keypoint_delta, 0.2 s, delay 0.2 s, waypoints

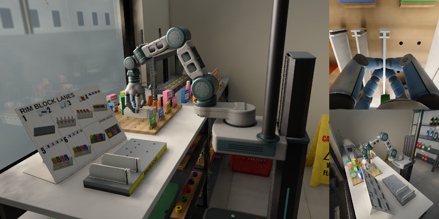R -174 443 1359, 0 100 0, -91 0 -41, 4, tips 0 -11 156, 11 0 156, 0 11 156, -12 0 156. Base. Camera 1395, -1 31 95, 100 4 0

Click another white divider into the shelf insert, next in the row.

R503451433498501500507501503t500525483i464500470m500462469r538500469 B500500499
